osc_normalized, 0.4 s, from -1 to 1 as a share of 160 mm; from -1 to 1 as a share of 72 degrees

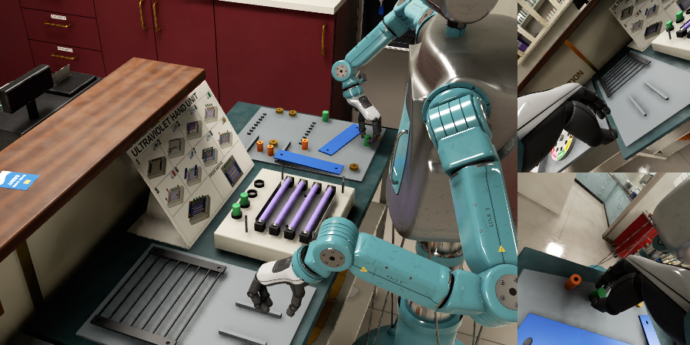R 200 -484 40, 0 0 -100, -73 68 0, 17, tips 15 31 125, 24 63 126, 7 64 126. L 349 441 203, 0 0 -100, -98 18 0, 30, tips 15 -24 124, 23 -69 125, 7 -70 125. Base. Camera 227 1266 1070, 15 -81 -56, -99 -17 -2

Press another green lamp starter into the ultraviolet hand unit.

[-0.001, 0.000, 0.011, 0.000, 0.000, 0.000, 1.00, 0.007, 0.093, -0.034, -0.010, -0.048, -0.016, -0.008, -0.048, -0.023, 0.000, 0.000, 0.000, 0.000, 0.000, 0.000, 0.38, 0.000, 0.000, 0.000, 0.000, 0.000, 0.000, 0.000, 0.000, 0.000, 0.000, 0.000, 0.000]
